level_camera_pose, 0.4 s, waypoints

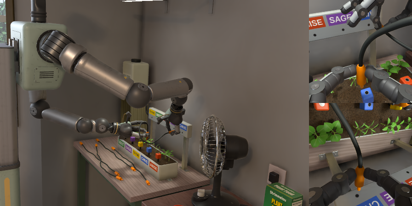R 109 531 1709, -8 86 51, -56 -46 69, 7, tips 0 -14 144, 23 79 145, 0 11 144, -23 84 143. L -14 556 1731, 94 21 28, 24 18 -95, 7, tips 0 14 143, 23 -78 145, 0 -11 144, -23 -78 145. Base. Camera 751, 1 22 97, 100 -5 0
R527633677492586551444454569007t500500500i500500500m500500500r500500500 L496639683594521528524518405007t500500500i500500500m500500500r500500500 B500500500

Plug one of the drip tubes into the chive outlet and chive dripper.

R528635678485585550445451567000t500528484m500462474r500504497 L499639681595512528527512404000t500473485m500539473
